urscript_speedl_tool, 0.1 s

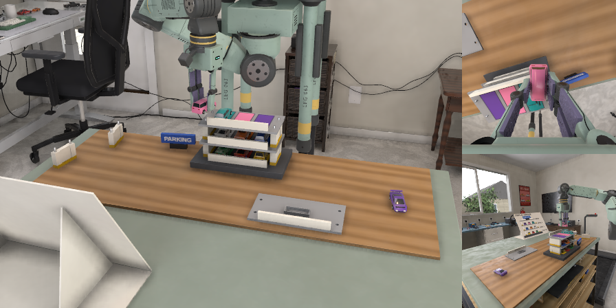R -72 455 1212, -2 100 -1, -84 -1 55, 29. Base. Camera 646, 0 45 90, 100 1 0

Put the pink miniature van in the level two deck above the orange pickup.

speedl(in_tool([-0.151, -0.164, 0.009, -0.01, 0.00, -0.65]), a=5)
rq_move(213)
set_base([0.000, 0.000, 0.00])
